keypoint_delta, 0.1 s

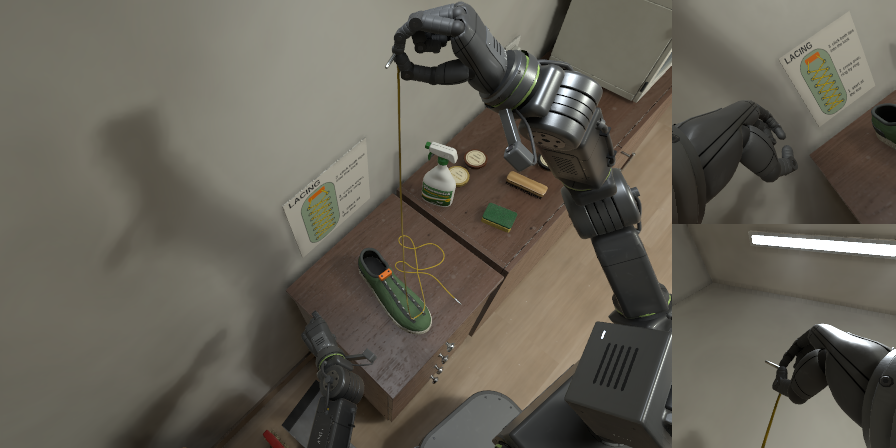R 25 308 380, -98 11 16, -9 -99 11, 0, tips 14 32 91, 16 43 92, 6 37 56, -8 35 50, -18 34 45. L -138 1043 323, -8 88 47, 52 44 -73, 4, tips 15 -27 90, 15 -52 91, 6 -36 62, -8 -34 55, -18 -33 50. Base. Camera 1295, -9 86 50, 99 10 0

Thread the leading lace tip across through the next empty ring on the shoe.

R500500500500504500500496501t500503499i501497498m500500500r500500500l500500500 L500500500502502497498498503t500500500i500500500m500500500r500500500l501500499 B500500500
